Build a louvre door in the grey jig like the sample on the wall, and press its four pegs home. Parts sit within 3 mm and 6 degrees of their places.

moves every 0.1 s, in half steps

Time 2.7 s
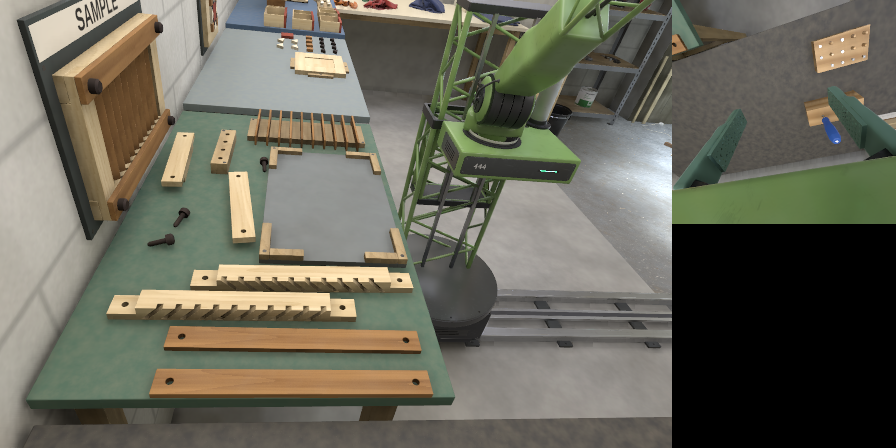C537 R614574313500600500600500505104e621476423

hold
B500501497
B500504490
B500507480
B500511469
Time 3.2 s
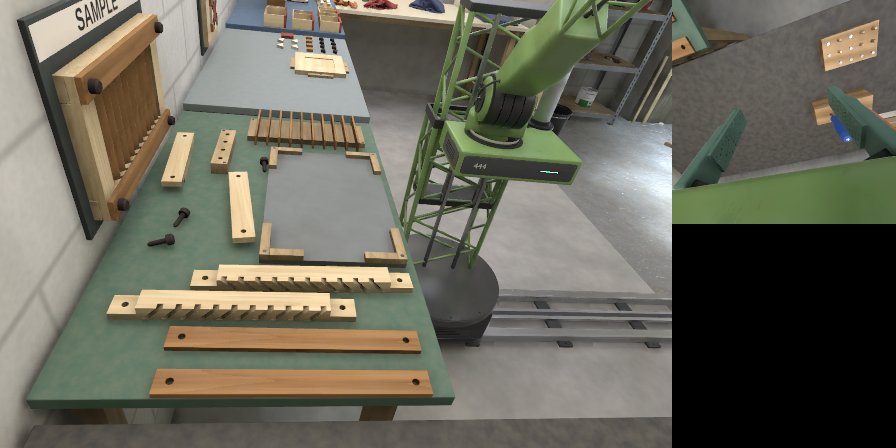C537 R606574314500600500600500501104e618476423

B499515459
B498518450
B498521443
B497523436
B495526430
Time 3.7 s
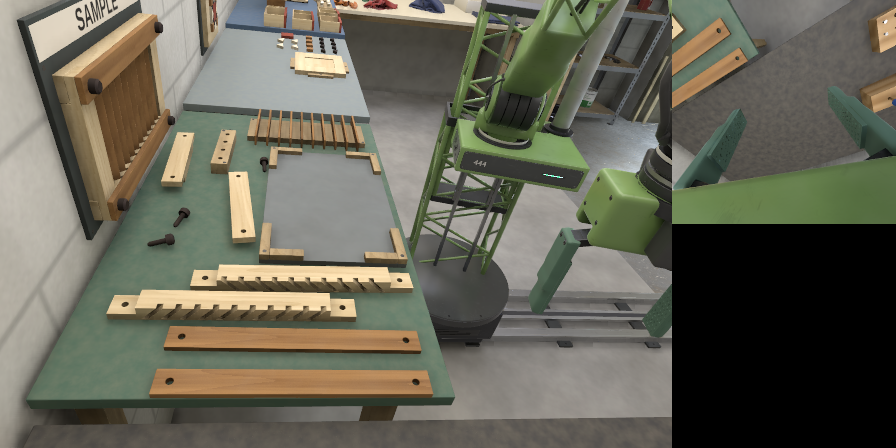C537 R566574325500600500598500480104e602476429

B493528425
B491529422
B490528421
B488528420
B486527421
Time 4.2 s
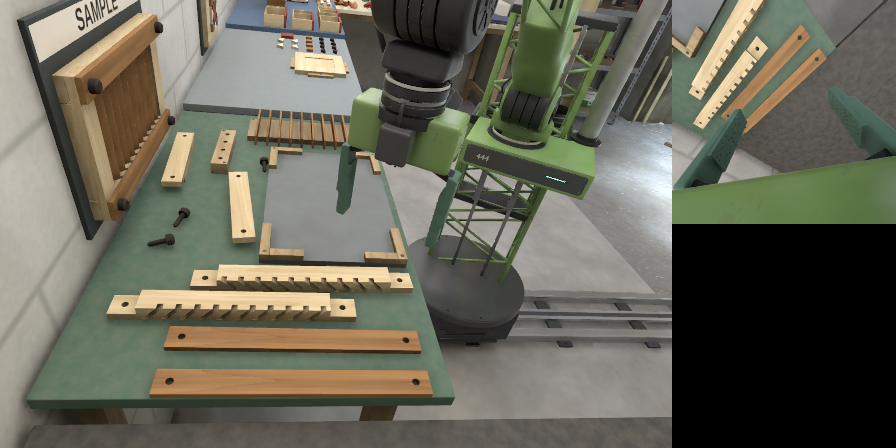C537 R516575359500600500588500452104e581476446

B485525423
B485522427
B485520432
B485517438
B486514445
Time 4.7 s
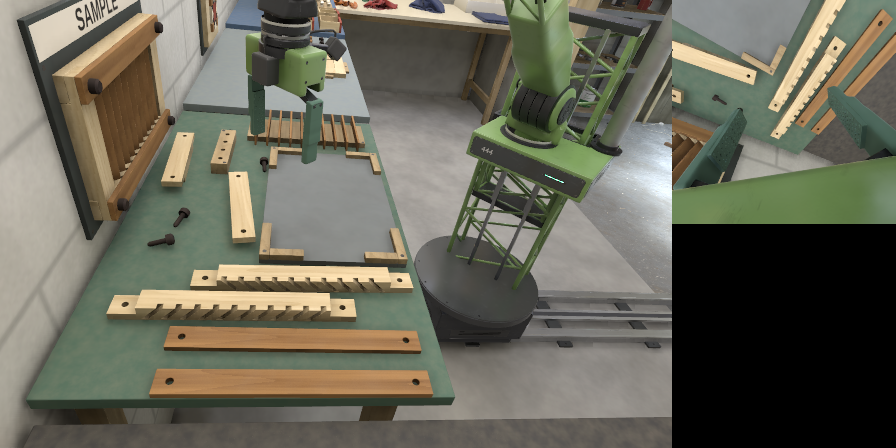C537 R483574403500600500573500431104e568476471

B489512453
B491509462
B492506472
B495503482
hold
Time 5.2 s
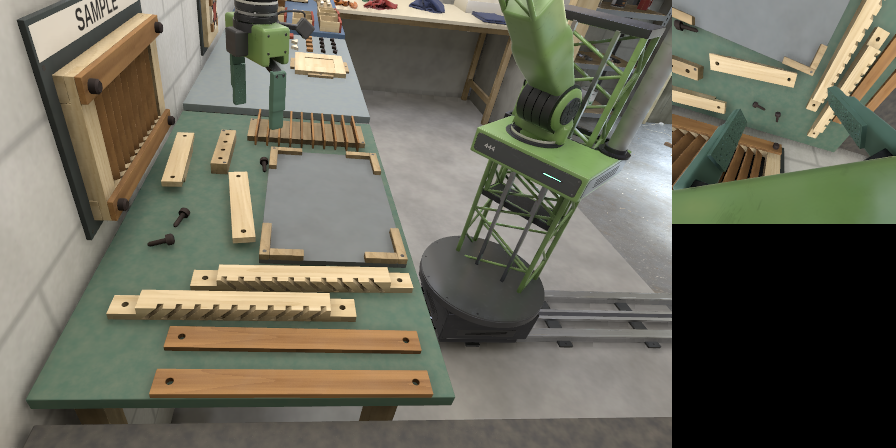C537 R471574426500600500564500423104e563476486

hold
hold
hold
hold
hold
R512514485500508500460
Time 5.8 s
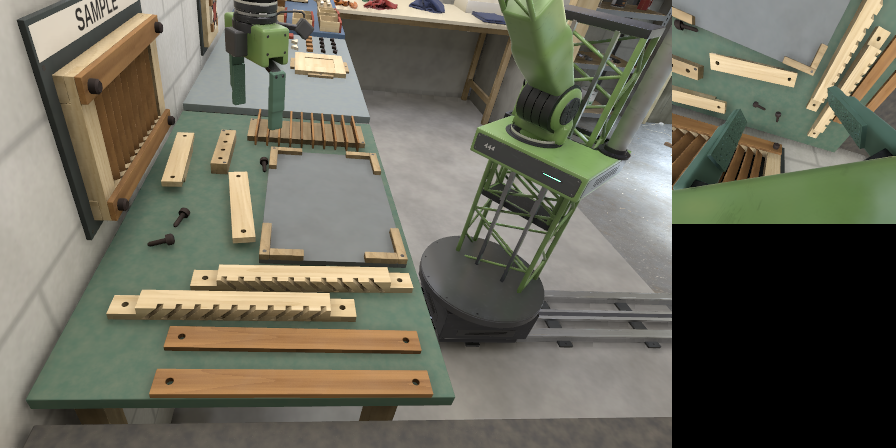C537 R471574425500600500565500424104e563476486

R524530471500516500460
R537548454500524500460
R545556445500530500460
R552564434500534500468
R554568433500536500500
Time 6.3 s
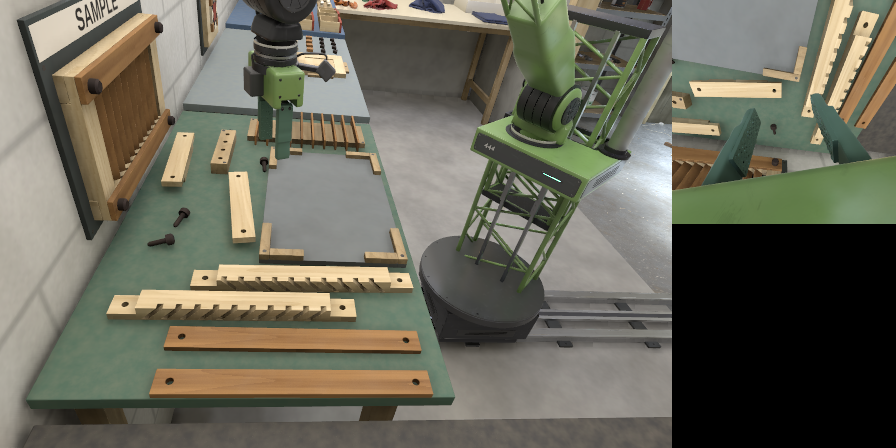C537 R482587413500600500545500411056e566478477

R554570433500538500500
R554568433500536500500
R551564436500534500500
R545560445498530499500
R532554461498522499500
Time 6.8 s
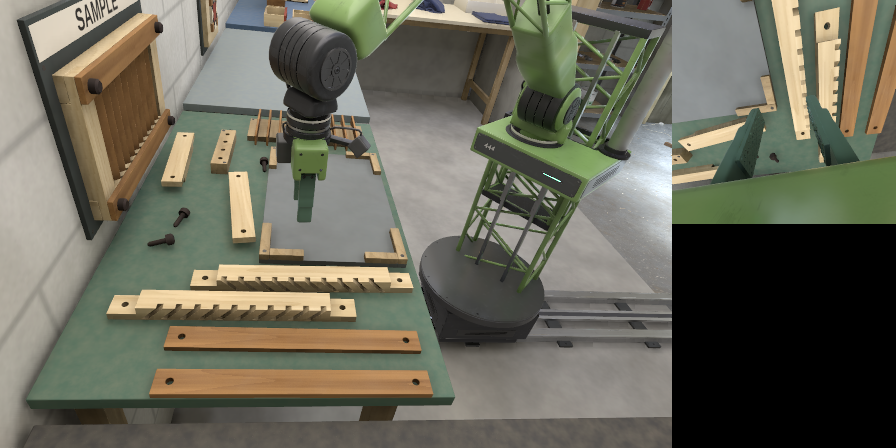C537 R495605395500600500513500401052e569485464

R516544481500512500500
R506526491
hold
hold
R500500500
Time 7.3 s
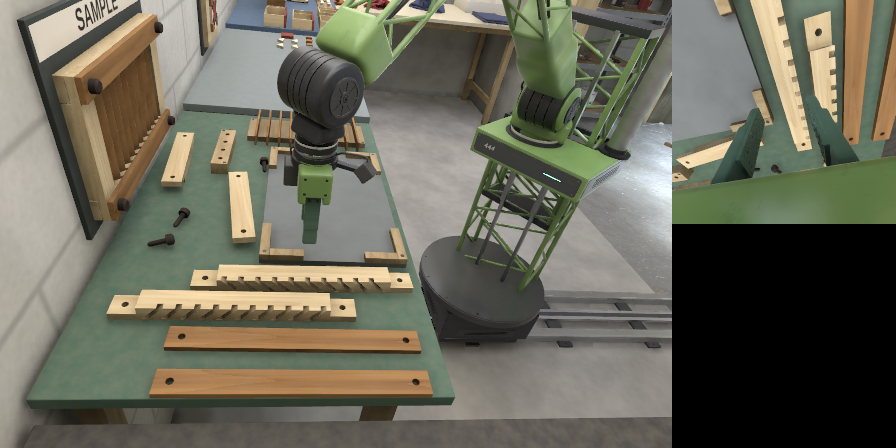C537 R498611393500600500508500400052e569488461

hold
hold
R500524500
R501550498
R500574496
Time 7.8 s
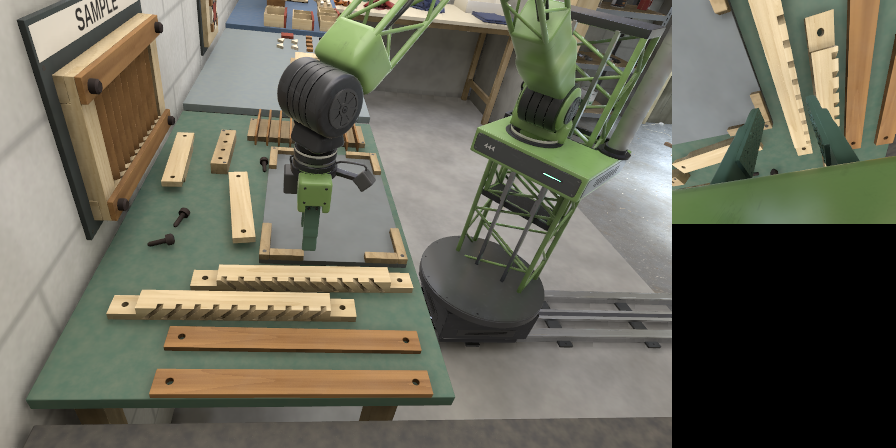C537 R498617393500600500508500400052e568490460

R501582496
R501586496
R501582496
R501564498
R500544500
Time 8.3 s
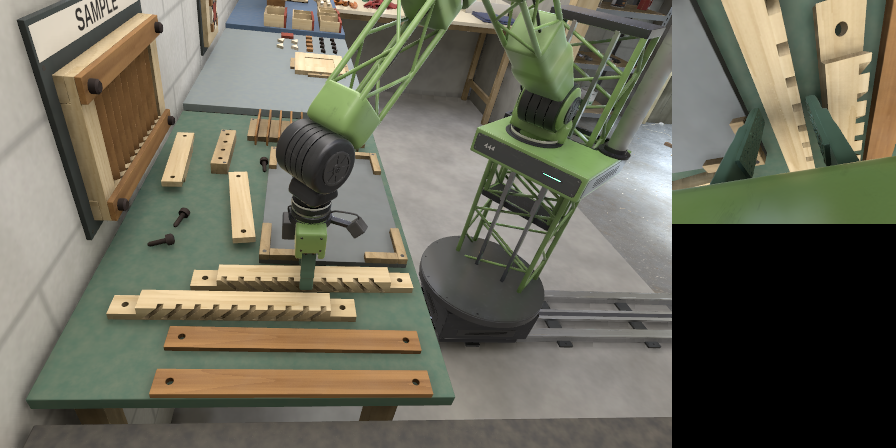C537 R498638392500600500508500400052e562501454

R500520500
hold
hold
R500500500500498500460
R500500500500498500460
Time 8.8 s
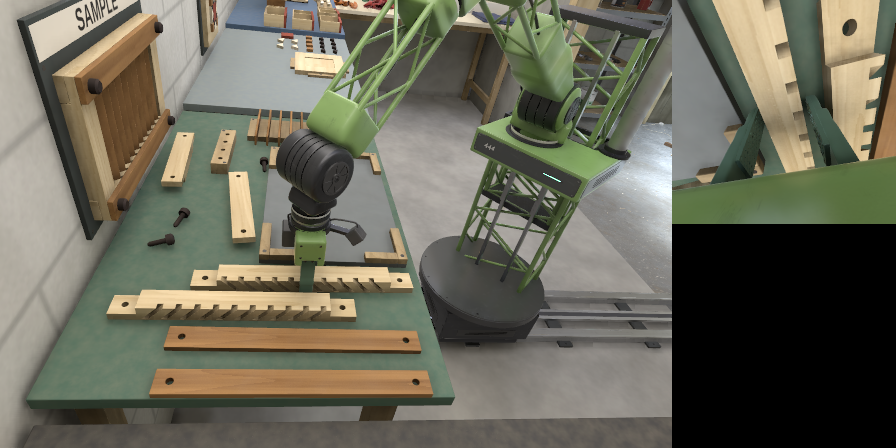C537 R498641392500600500509500400051e561503453

R500500500500500500460
R500500500500500500460
hold
hold
hold
hold
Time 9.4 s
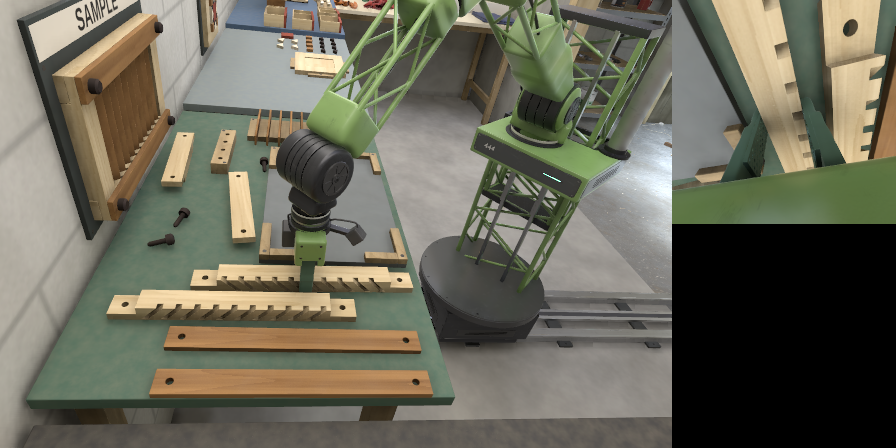C537 R498641392500600500509500400040e561503453

R500480500
R500460500
R502436501
R500422500
R500416500
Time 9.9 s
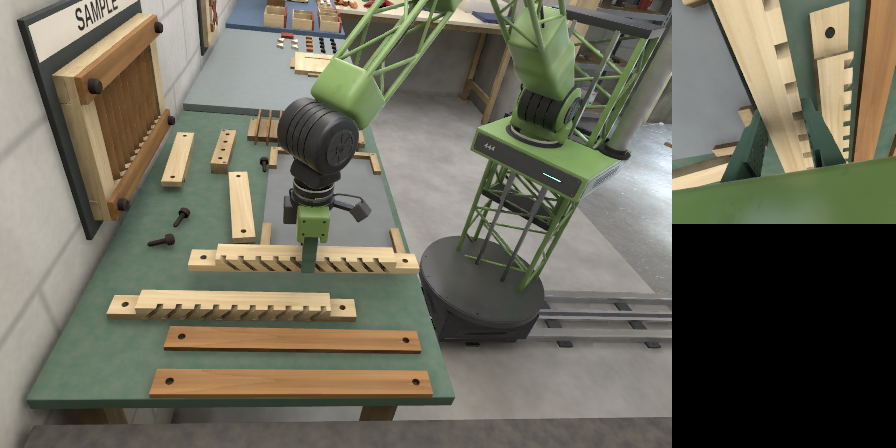C537 R498626392500600500509500400040e565496456

R500420500
R500438500
R500454500
R500476500
hold
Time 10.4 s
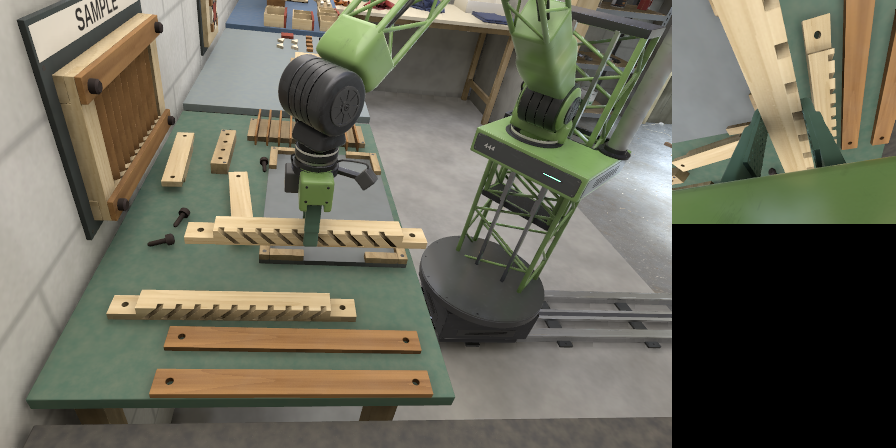C537 R498613392500600500509500400040e569489460

hold
hold
B500500501
B501499507
B502499513
B502499514
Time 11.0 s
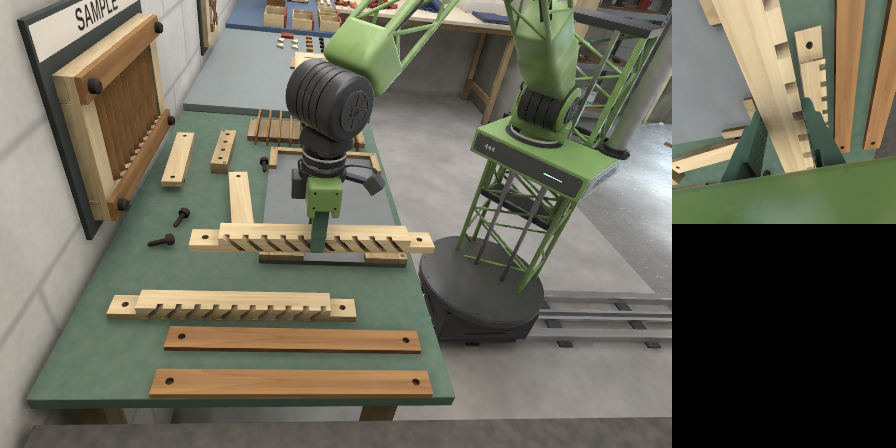C537 R502614387500600500512500401040e570489458

hold
hold
hold
hold
hold
R507502520500512500500
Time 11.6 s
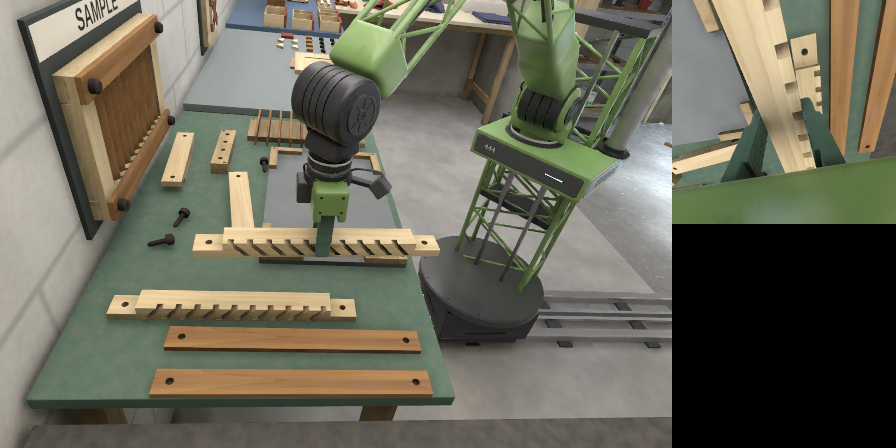C537 R503614386500600500512500401040e571489456

R515504543500526500500
R526504566500538500500
R531508579502546501500
R534512589502552501500
R536510594502556501500
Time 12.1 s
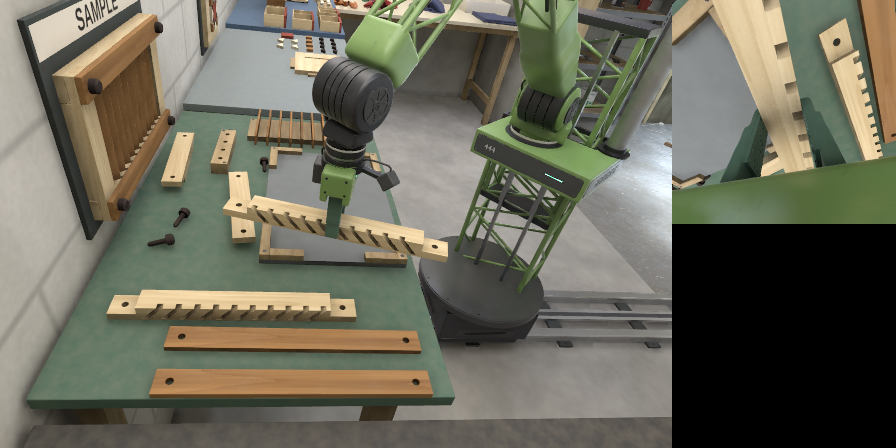C537 R510616404499600500475500403040e574479465

R537510596502558501500
R537510596502556501500
R535512596502556501500
R535510596502558501500
R538510594502558501500
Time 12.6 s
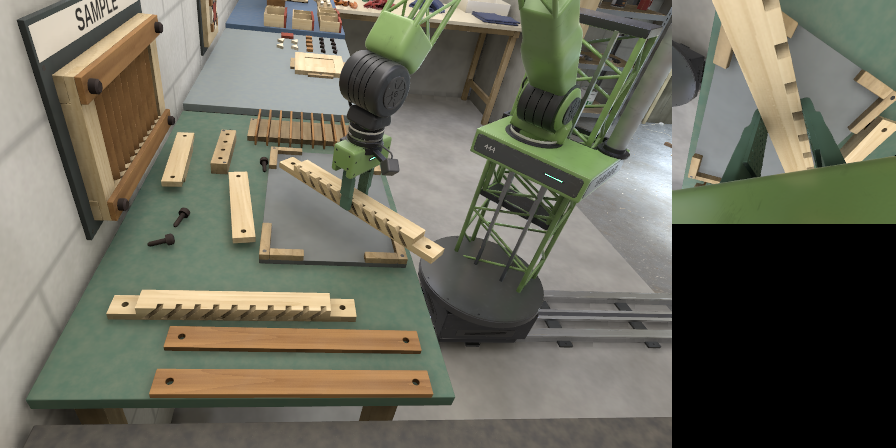C537 R520620430499600502428500431040e578469478

R537510596502556501500
R537512596502556501500
R536512594502556501500
R534512589502554501500
R531514579503548499500
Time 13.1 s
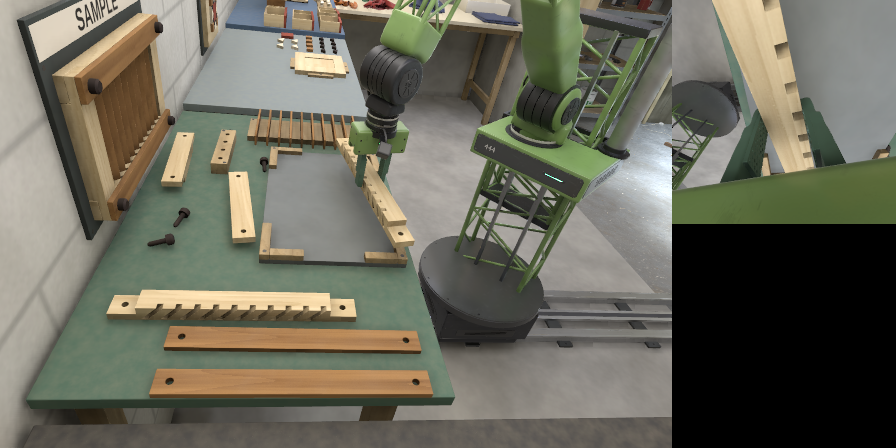C537 R530623455499600503403500477040e579462489

R521524556501532498500
R511534528500516500500
R505526510502506501500
hold
R500498500500500500500
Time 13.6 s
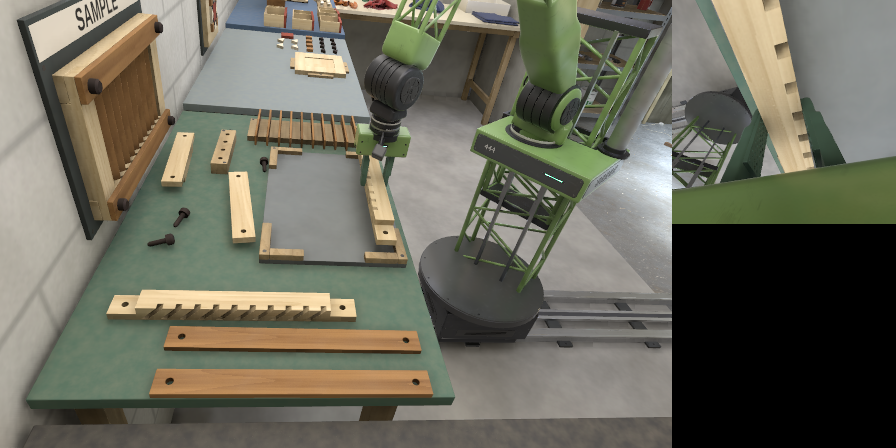C537 R533629463500600504400500493040e577463491

hold
hold
R500512500
R500524500
R500528500
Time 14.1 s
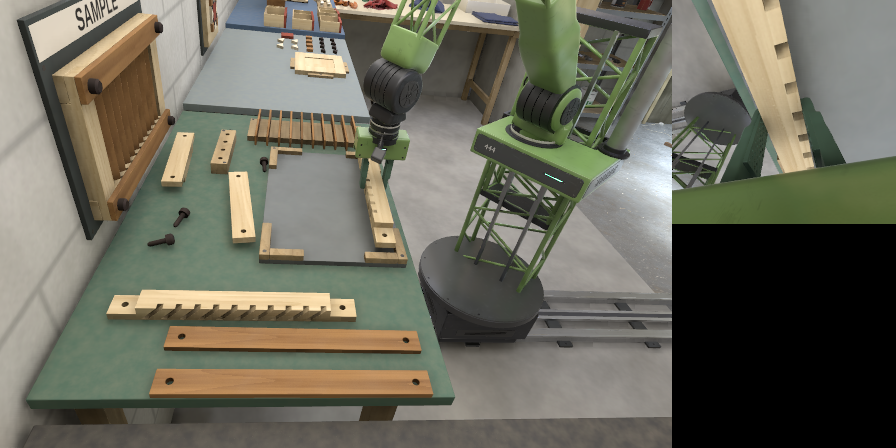C537 R533632463500600504400500493040e575465490

R501522498
R500514494
R501508492
R502502494498500499500
R501502498
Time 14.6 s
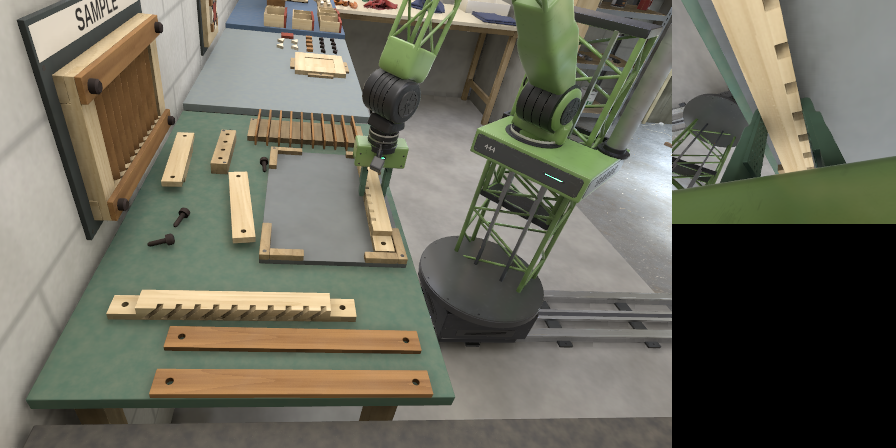C537 R533635462500600504400500493040e573467487

R501504498497500501500
R501506498496500500500
R501506498496500499500
R501506498496500499500
R503504499
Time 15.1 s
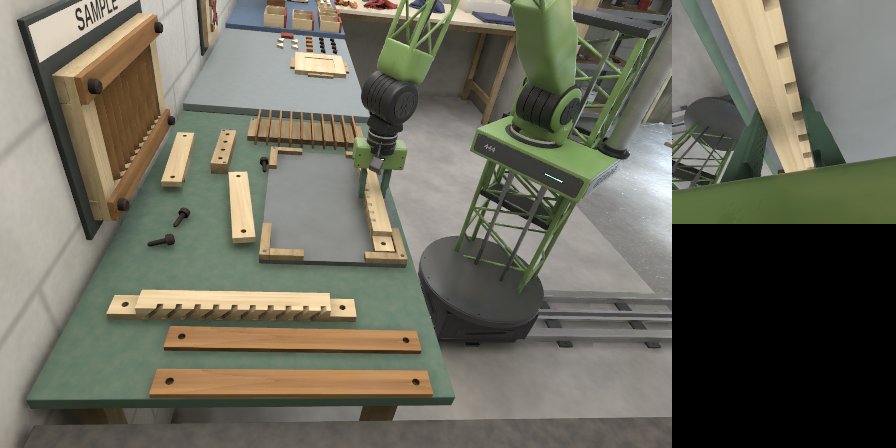C537 R533637462500600500400500493040e571468488

R504502500
R506502500500498500500
R506502500
hold
hold
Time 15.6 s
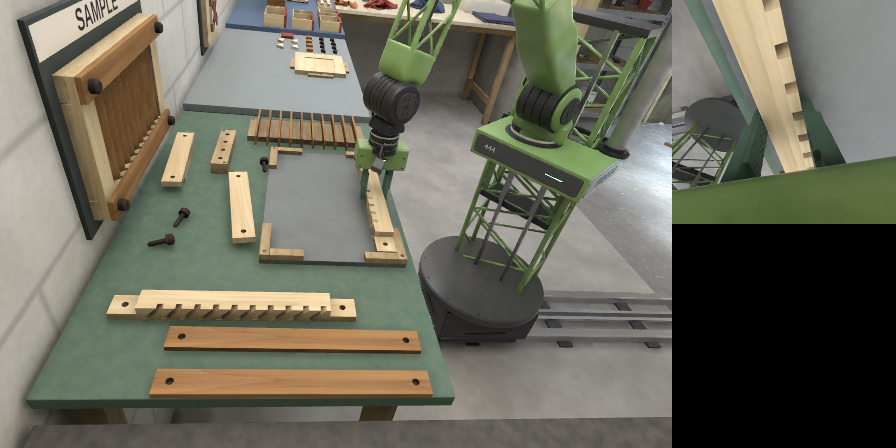C537 R534638462500600500400500493040e571468488

R502502501500500500510
hold
R502500501
R500496500
R498476499
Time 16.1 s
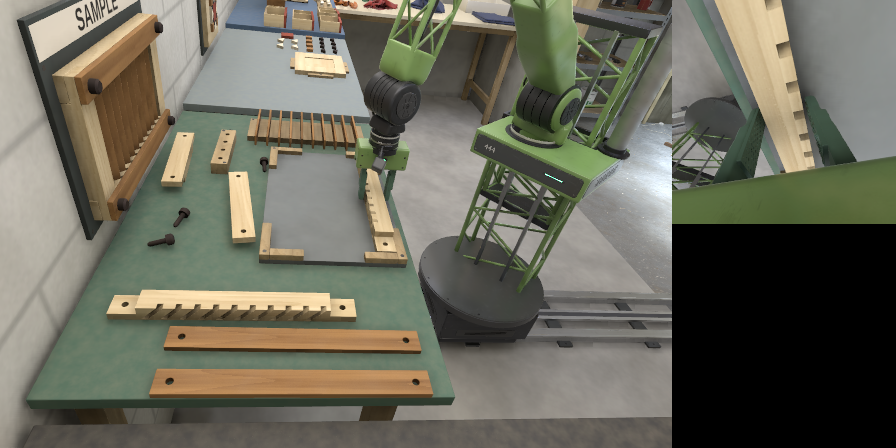C537 R535637462500600500400500493050e571468488

R494454493500498500500
R481446473500486500500
R463450447500472500500
R446470425500462500500
R437488413500456500500
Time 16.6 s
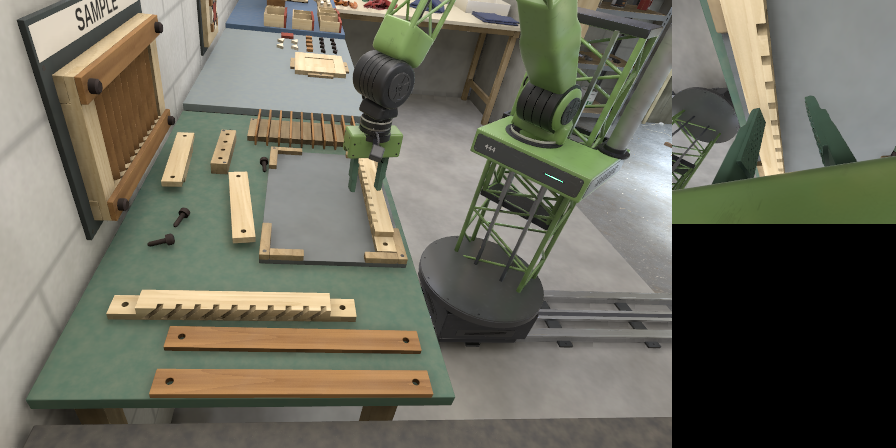C537 R525625449500600500404500471050e576464488

R433498407500454500500
R436496406500454500500
R435496408499454502500
R433498407499452502500
R433496407497452501500
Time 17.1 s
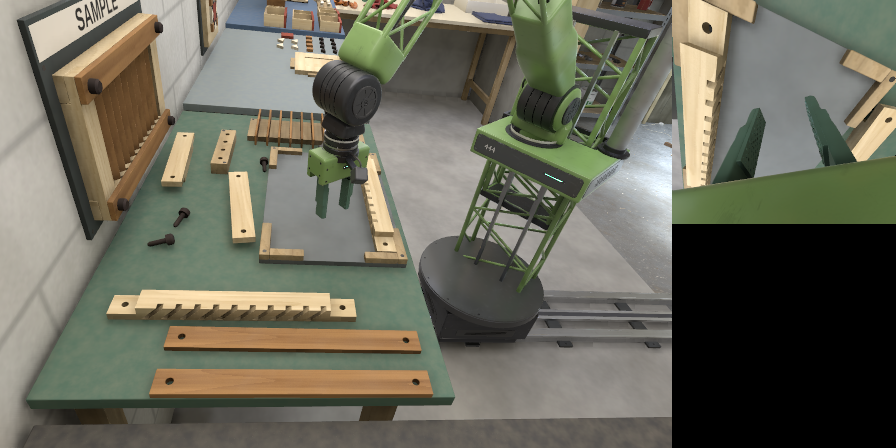C537 R507624424500600500426500432050e570476476

R433496407498454499500
R435496408500454500500
R435496408499454502500
R435496408499454502500
R433498407499454502500
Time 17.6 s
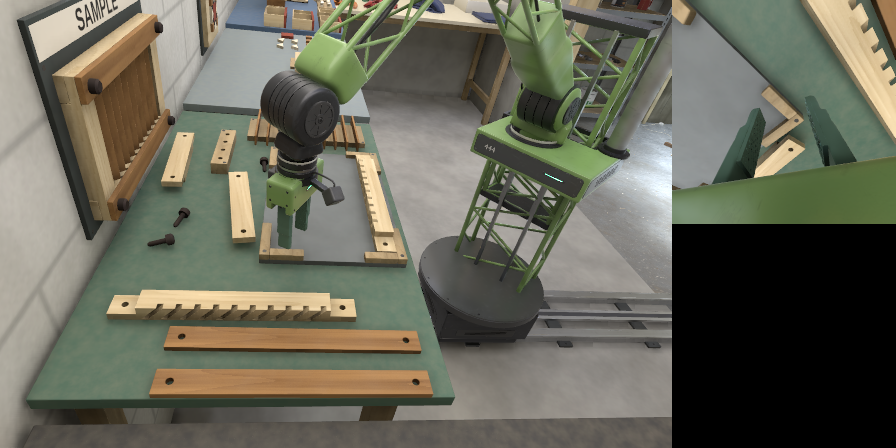C537 R489623399500600501462501407050e562492463

R433498407497452501500
R435496408497452501500
R438498411500456500500
R443502420500460500500
R458514443499472502500
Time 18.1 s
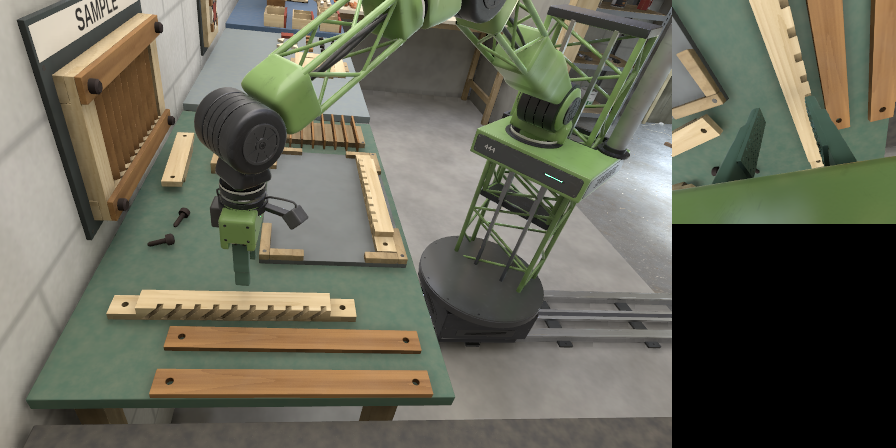C537 R473623376501600501502501400050e553516450

R476524467497484501500
R489520485
R494508498499498502500
hold
R502500501500500500500
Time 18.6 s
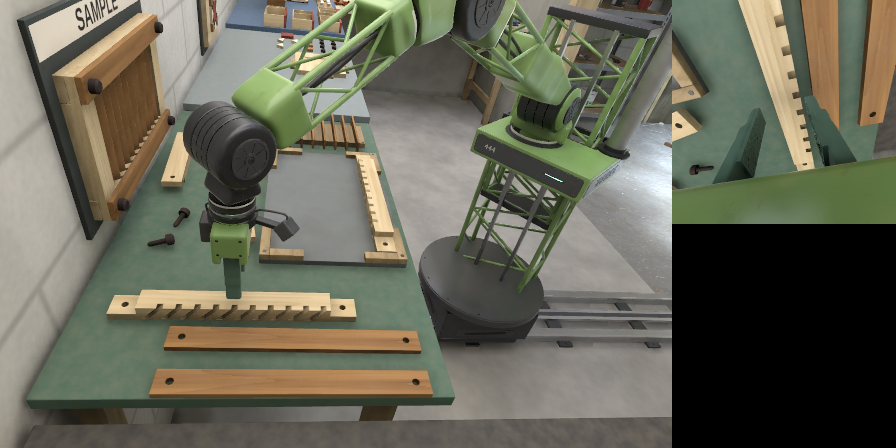C537 R471626373500600500507500400050e550523447

R500500500
hold
R500502500500500500503
R500520500
R501538498
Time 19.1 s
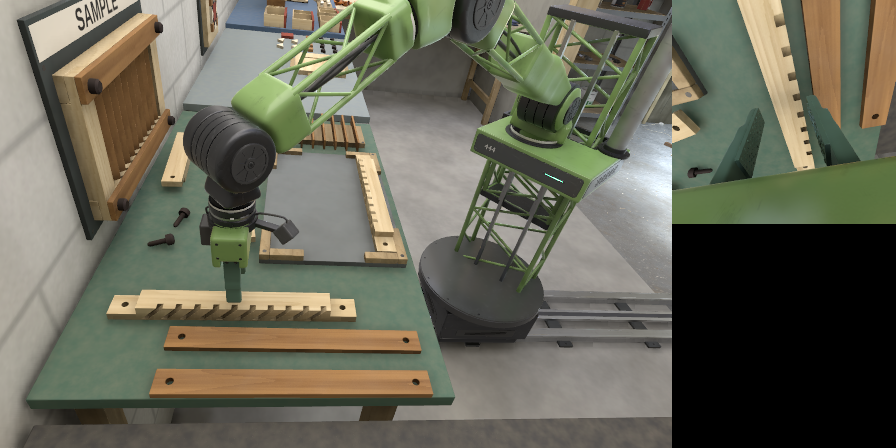C537 R471628373500600500507500400053e550524447

R499552497
R499556497
R500548500
R500536500
R500516500
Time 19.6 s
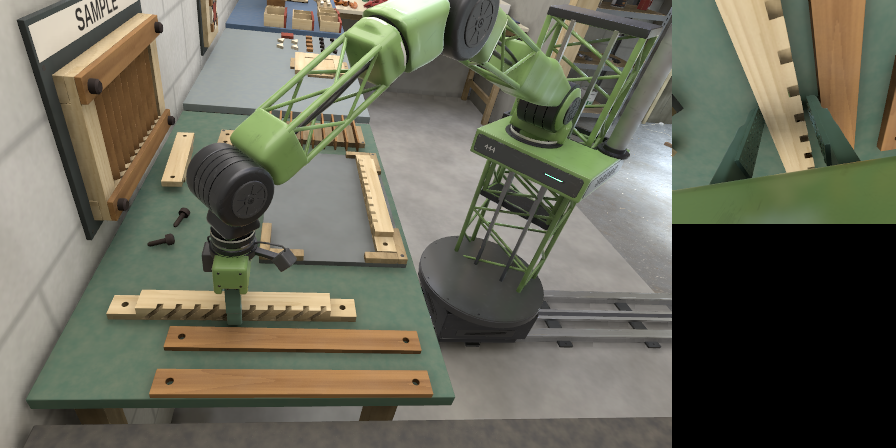C537 R471640373500600500507500400053e548530445

hold
hold
R500498500500500500460
R500500500500500500460
R500500500500500500460
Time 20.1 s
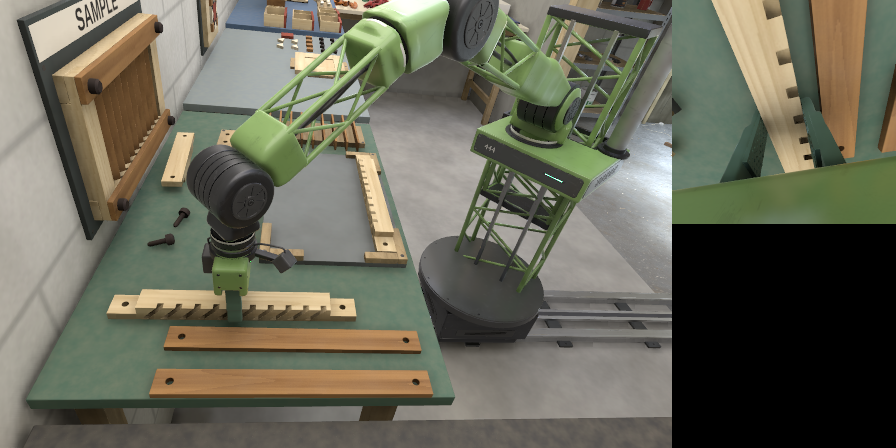C537 R471641373500600500507500400040e548531445

R500500500500500500460
hold
hold
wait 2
R500478500
R501454503
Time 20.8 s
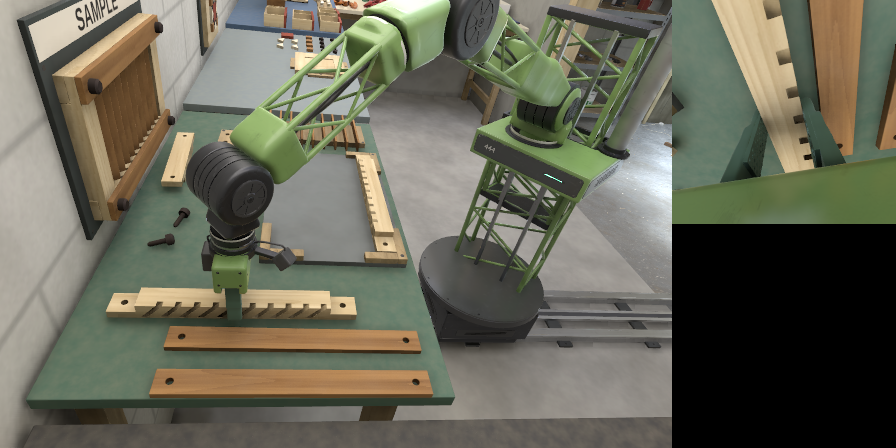C537 R471638373500600500507500400040e548530445

R503432519500490500500
R505430541500478500500
R508450572500464500500
R512476595501452498500
R515492605503446499500
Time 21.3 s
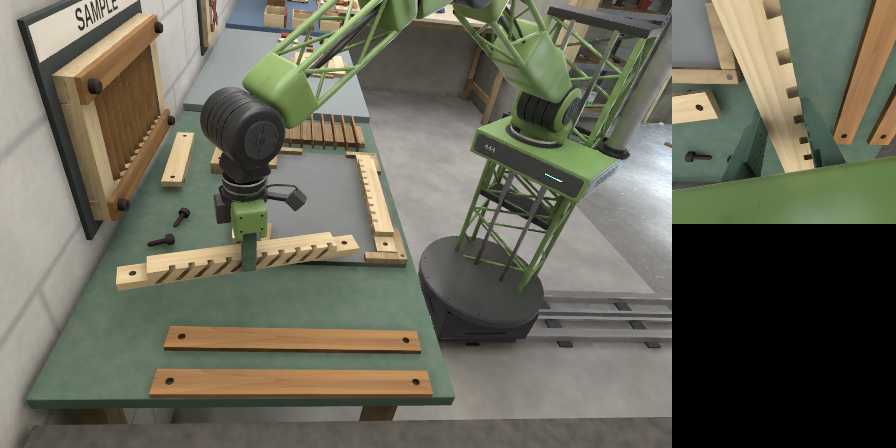C537 R473626390500600500538500407040e551512455

R516494607503446499500
R516494607503446499500
R513496608503446499500
R514496607503446497500
R516494607503446497500
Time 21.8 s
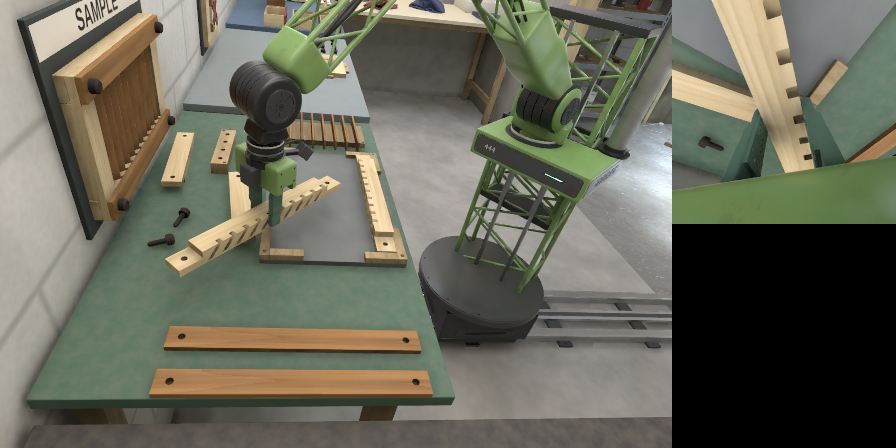C537 R477625419501600502579501439040e553495471

R514496607503446499500
R513496608501444498500
R516496607501444498500
R514496607503446499500
R514496600503450499500
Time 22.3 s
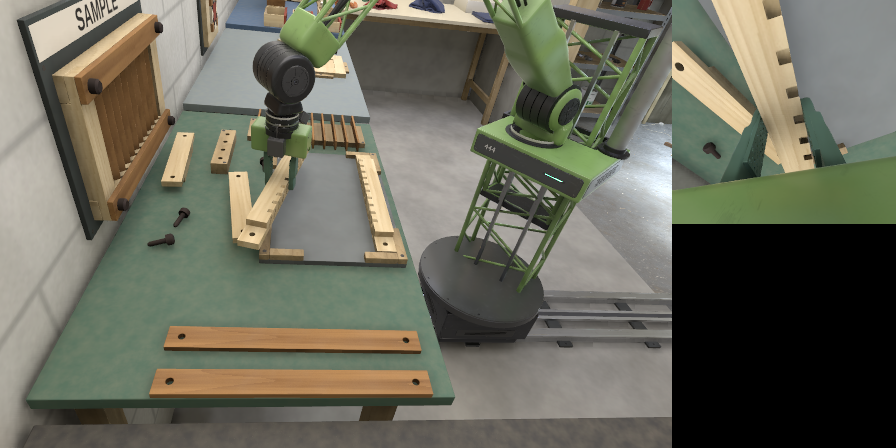C537 R481624448500600503599500486040e554483487

R512502589503456499500
R508518561503470499500
R504530529500484500500
R501524509500492500500
hold
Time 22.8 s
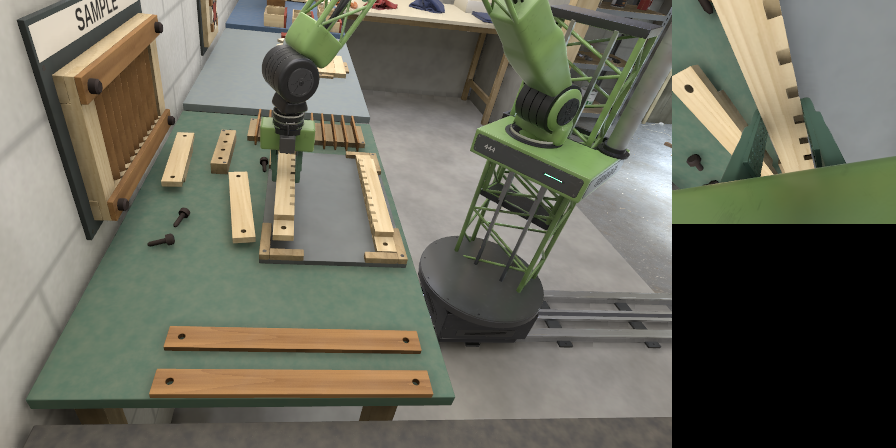C537 R483629460500600503600500507040e552481494

hold
hold
R500512500
R500524500
R498528499
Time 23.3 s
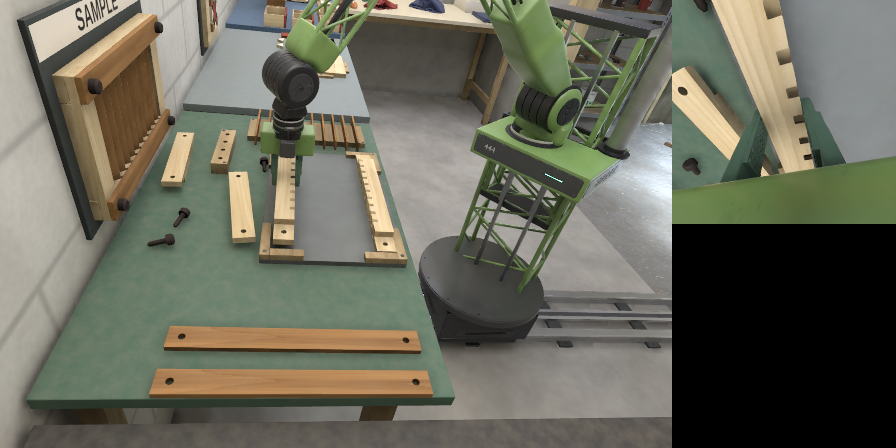C537 R483632459500600503600500507040e551482493

R499522497
R500514494
R501508492
R500502494
R499502497
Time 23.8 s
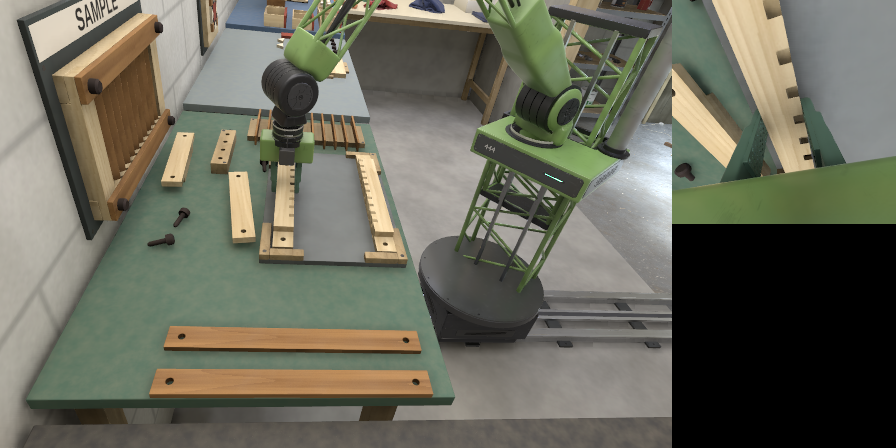C537 R483635458500600503600500507040e550485491

R499504497498502499500
R499506497498502499500
R499506497496500499500
R499506497496500500500
R496504499
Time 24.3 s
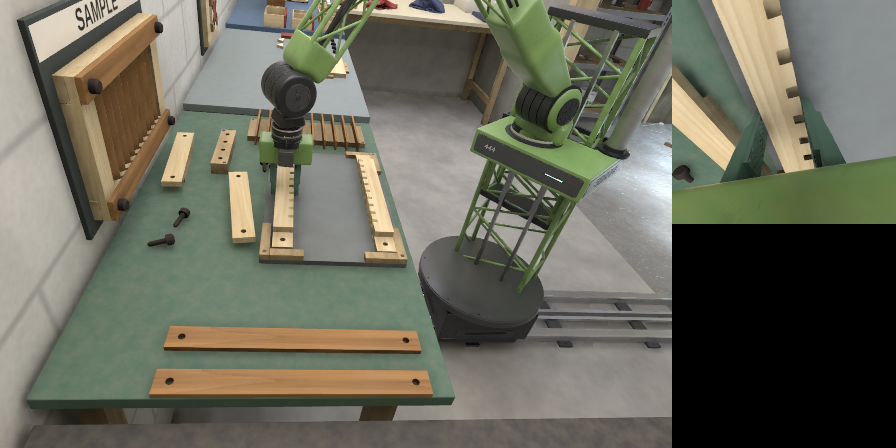C537 R482637458500600500600500507040e548485492

R496502499
R494502498500502500500
R494502498
hold
R498500499
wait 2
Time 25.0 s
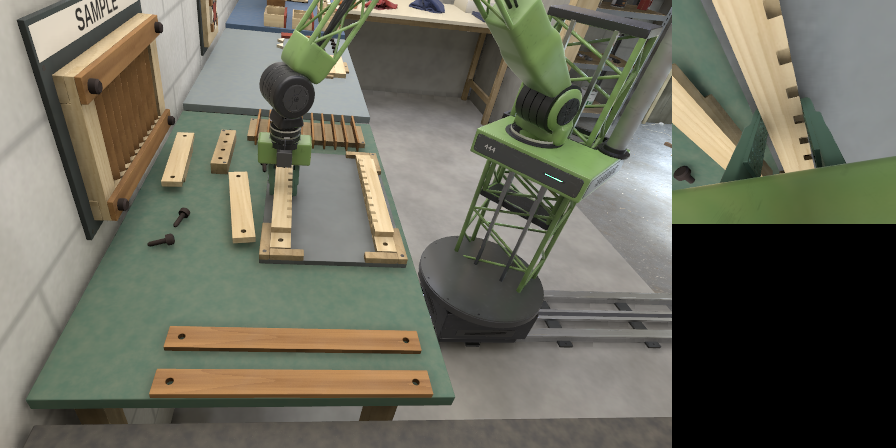C537 R482638458500600500600500507040e548486492

R498500499500500500510
hold
hold
R502496501
R502476501500502500500
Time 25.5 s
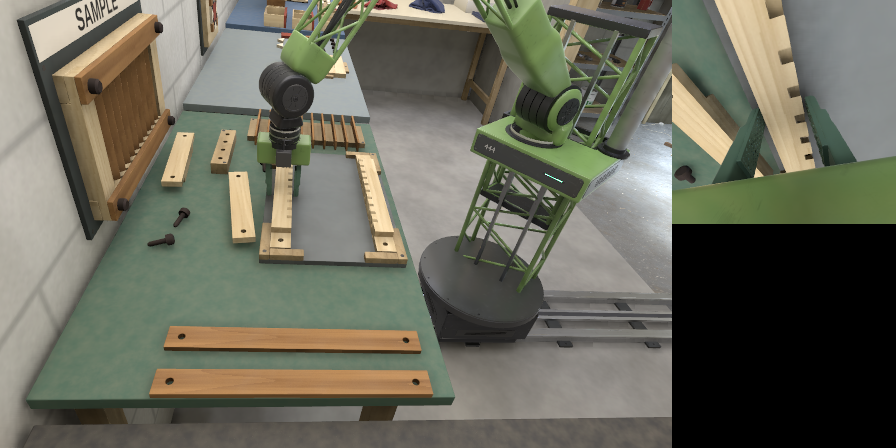C537 R481637458500600500600500507050e548486492

R504454501500504500468
R511444504500520500500
R521448506500538500500
R527466508500550500500
R528482511500556500500
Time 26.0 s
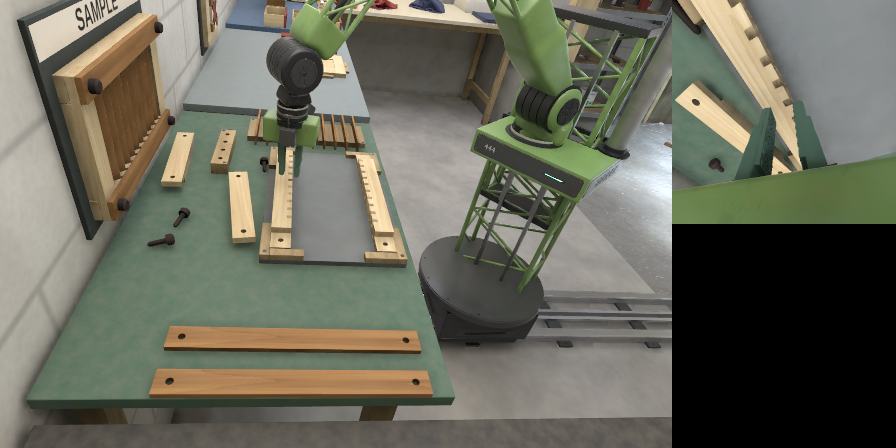C537 R485625459500600500598500482018e555477496

R530492512500560500500
R530490512500560500500
R530490512500560500500
R528492511500560500500
R530490512501560498500
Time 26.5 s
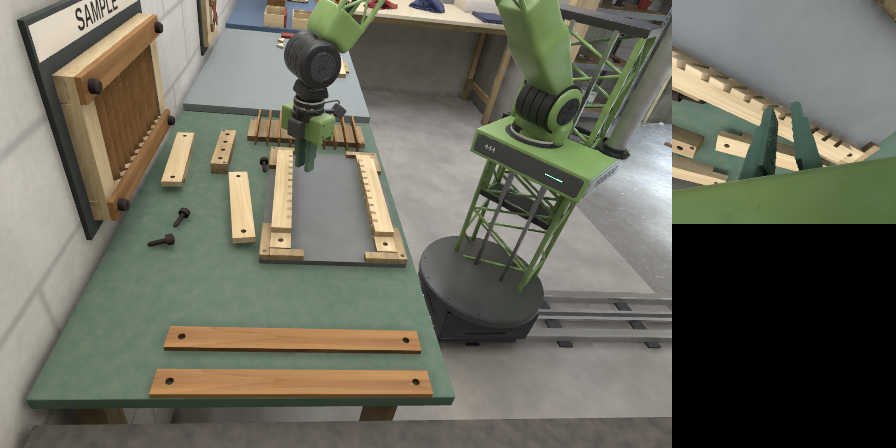C537 R493623463500600500573500432018e560472498

R530490512500560500500
R530492512500560500500
R531492510500560500500
R530490512500560500500
R530490512500558500500
